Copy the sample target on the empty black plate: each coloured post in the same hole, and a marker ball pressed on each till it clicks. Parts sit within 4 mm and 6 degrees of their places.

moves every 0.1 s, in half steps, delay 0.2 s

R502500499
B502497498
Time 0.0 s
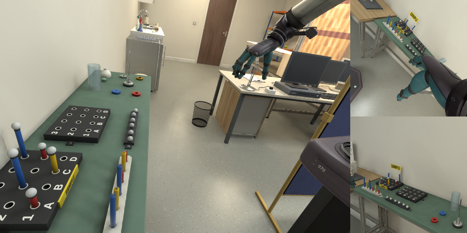C528 R577538420500600500405500468096t515488623i521606624m504606625r487607622l472604602e599450353

B506489494
R498500501 B512477489
B517466483
B522457478
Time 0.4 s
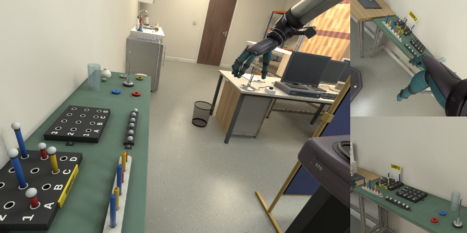C528 R576538424500600500405500469096t515488623i521606624m504606625r487607622l472604602e596450358

B525450475
B527445473
B528443472
B528444472
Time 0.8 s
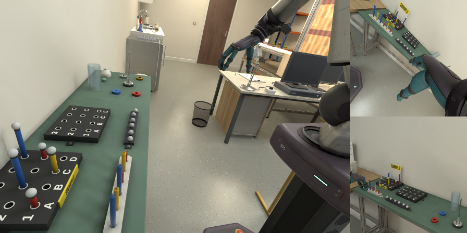C528 R565538446500600500403500476096t515488623i521606624m504606625r487607622l472604602e580450378

B526447473
B523452475
B520460479
B516469484
